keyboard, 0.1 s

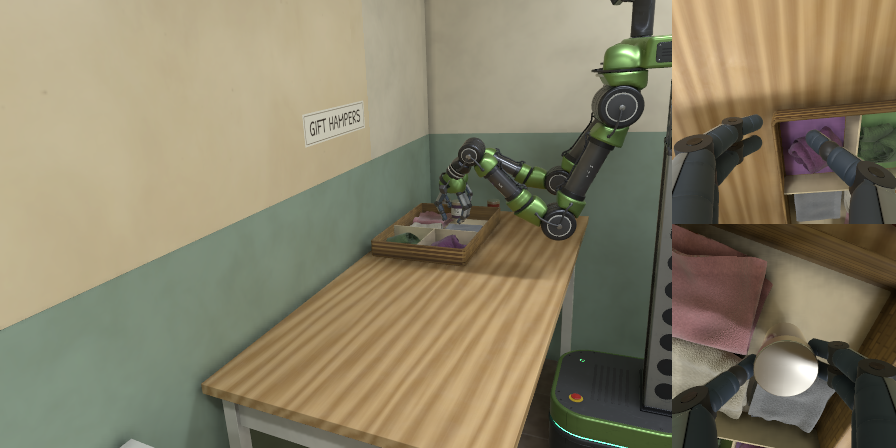R 459 615 2156, 0 100 -1, 99 0 -11, 46, tips 0 -31 144, 12 31 146, -12 32 146. L 347 533 1708, 0 100 -1, -77 0 64, 43, tips 0 31 145, 12 -29 147, -12 -29 147. Base. Camera 1500, -2 29 96, 100 8 0

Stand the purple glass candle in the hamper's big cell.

R> x15 L> x1
